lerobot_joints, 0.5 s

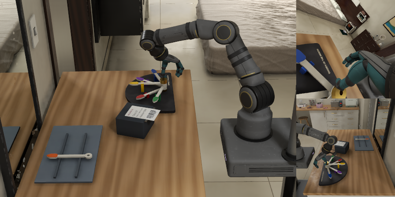R joints 56 33 41 82 -44 103 145, 370 -263 908, 0 0 -100, -92 -38 0, 45, tips 11 8 101, 20 65 105, 5 65 105. Torso joints 431. Base. Camera 399 1547 1852, 4 -86 -50, -100 -2 -3
{"j1.pos": 56.5, "j2.pos": 33.3, "j3.pos": 40.9, "j4.pos": 82.0, "j5.pos": -43.7, "j6.pos": 103.3, "j7.pos": 144.7, "grip.pos": 55, "thumb_x.pos": 11.2, "thumb_y.pos": 8.1, "thumb_z.pos": 101.3, "index_x.pos": 20.0, "index_y.pos": 65.3, "index_z.pos": 105.1, "middle_x.pos": 5.4, "middle_y.pos": 65.5, "middle_z.pos": 104.9, "t1.pos": 431.3, "forward.pos": 0.0, "left.pos": 0.0, "turn_left.pos": 0.0}

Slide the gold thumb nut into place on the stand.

{"j1.pos": 56.5, "j2.pos": 33.2, "j3.pos": 40.9, "j4.pos": 82.0, "j5.pos": -43.7, "j6.pos": 103.4, "j7.pos": 144.4, "grip.pos": 56, "thumb_x.pos": 12.2, "thumb_y.pos": 10.7, "thumb_z.pos": 104.4, "index_x.pos": 20.0, "index_y.pos": 67.3, "index_z.pos": 105.1, "middle_x.pos": 5.4, "middle_y.pos": 67.5, "middle_z.pos": 104.9, "t1.pos": 431.3, "forward.pos": 0.0, "left.pos": -0.2, "turn_left.pos": 0.0}
